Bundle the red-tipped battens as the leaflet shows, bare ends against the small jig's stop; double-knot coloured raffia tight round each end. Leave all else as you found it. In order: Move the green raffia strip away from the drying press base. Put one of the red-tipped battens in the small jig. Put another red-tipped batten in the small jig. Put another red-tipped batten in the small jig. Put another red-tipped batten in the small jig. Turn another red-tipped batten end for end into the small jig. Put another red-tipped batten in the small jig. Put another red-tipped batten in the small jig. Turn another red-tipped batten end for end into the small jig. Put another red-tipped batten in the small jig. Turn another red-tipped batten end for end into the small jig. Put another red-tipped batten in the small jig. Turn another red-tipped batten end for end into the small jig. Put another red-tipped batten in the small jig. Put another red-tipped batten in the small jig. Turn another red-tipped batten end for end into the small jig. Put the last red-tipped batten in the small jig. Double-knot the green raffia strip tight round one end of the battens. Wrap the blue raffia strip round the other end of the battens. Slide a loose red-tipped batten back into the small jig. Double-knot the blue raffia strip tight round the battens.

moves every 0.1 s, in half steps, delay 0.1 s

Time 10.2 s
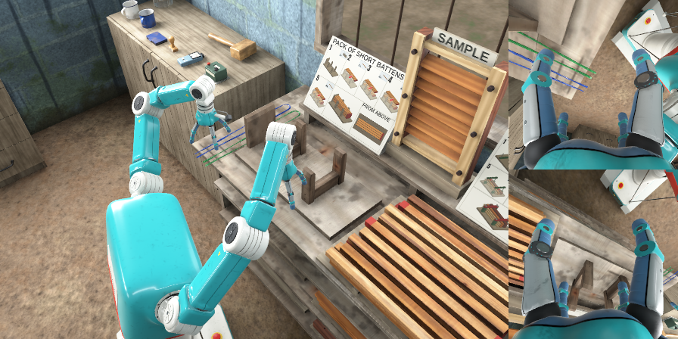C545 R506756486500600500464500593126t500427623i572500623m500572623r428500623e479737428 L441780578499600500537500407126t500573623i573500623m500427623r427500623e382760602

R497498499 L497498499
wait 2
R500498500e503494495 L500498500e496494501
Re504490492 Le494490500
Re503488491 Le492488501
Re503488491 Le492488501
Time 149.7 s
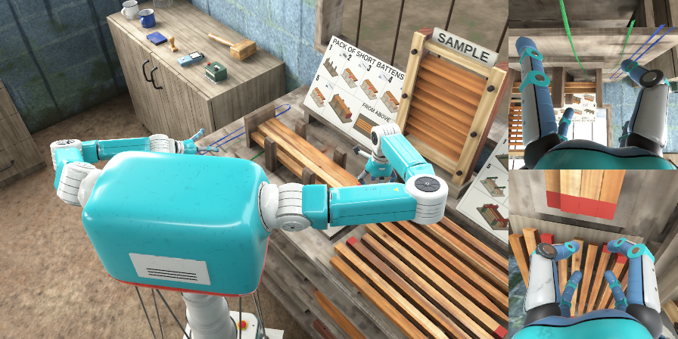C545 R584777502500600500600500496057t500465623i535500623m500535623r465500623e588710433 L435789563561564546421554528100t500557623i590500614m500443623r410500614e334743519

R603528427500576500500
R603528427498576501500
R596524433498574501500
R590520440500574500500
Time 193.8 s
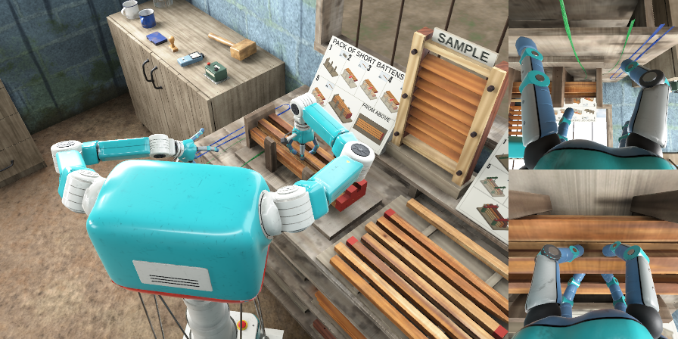C545 R527788559501600500513500599041t500473622i527500622m500527622r473500622e559737495 L435789563561564546421554528100t500557623i590500614m500443623r410500614e333746521

Rt500498500i503500500m500503500r498500500
Rt500498499r498500499
hold
Rm500501500
Rr499500500
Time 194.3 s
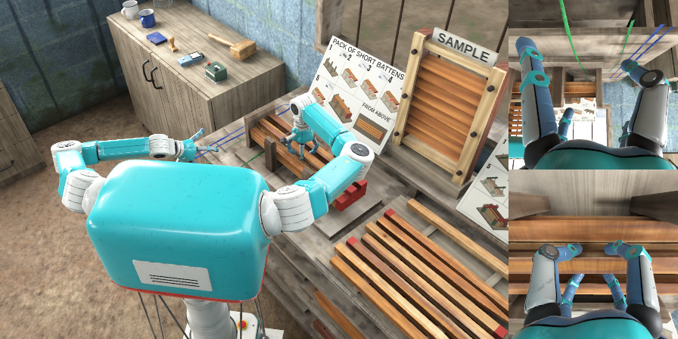C545 R526788559500600500513500599048t500469622i530500622m500530622r470500622e559738495 L435789563561564546421554528100t500557623i590500614m500443623r410500614e333746521

Rr498500500
hold
Rm500501499
hold
Rr498500501
R501496497504500494500m500501500
R501490497515500482500
R500484500521500474500
R500482500522500472500m500500501r501500500
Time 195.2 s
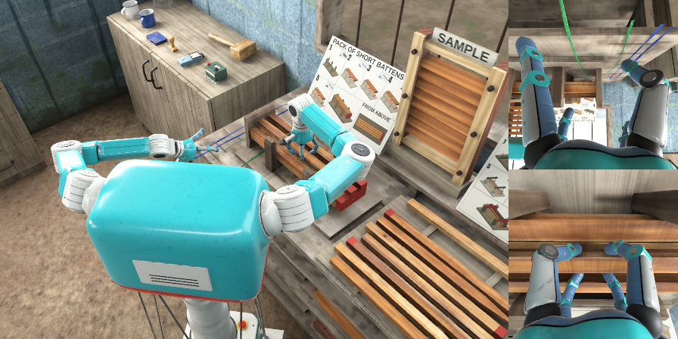C545 R527787559504600503513497599048t500469622i531500622m500531621r469500622e560737494 L435789563561564546421554528100t500557623i590500614m500443623r410500614e333746521

R506486504518500477500
R516492512509500489500m500499500
R519496515
R516498512
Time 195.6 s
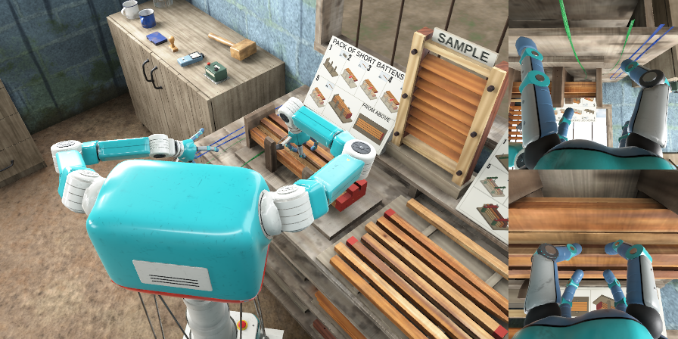C545 R529785561522596517510481598049t500469622i531500622m500531622r469500622e560736494 L435789563561564546421554528100t500557623i590500614m500443623r410500614e333746521

R510498505
hold
R504492499499500503500
R501484497492500509500i499500499
